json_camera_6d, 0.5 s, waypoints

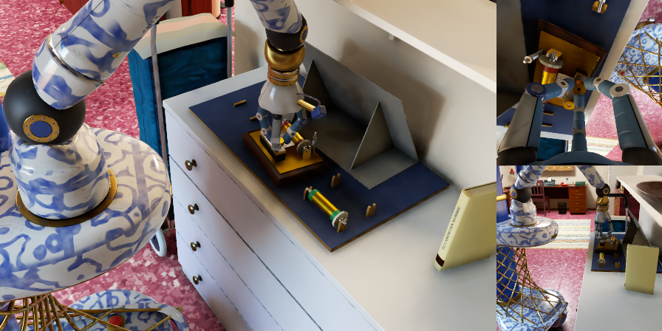R 63 -53 1150, -2 75 66, -95 19 -25, 17, tips 0 -17 145, 14 8 145, -14 8 145. Base. Camera 801, 3 -75 -66
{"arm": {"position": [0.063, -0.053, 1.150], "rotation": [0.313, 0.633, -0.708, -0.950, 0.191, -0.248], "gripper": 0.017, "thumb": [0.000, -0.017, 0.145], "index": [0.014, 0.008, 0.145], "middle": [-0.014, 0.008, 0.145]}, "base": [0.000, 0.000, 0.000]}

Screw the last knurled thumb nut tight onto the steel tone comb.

{"arm": {"position": [0.063, -0.049, 1.154], "rotation": [0.313, 0.633, -0.708, -0.949, 0.192, -0.248], "gripper": 0.002, "thumb": [0.000, -0.007, 0.141], "index": [0.001, 0.001, 0.138], "middle": [0.000, 0.000, 0.138]}, "base": [0.000, 0.000, 0.000]}
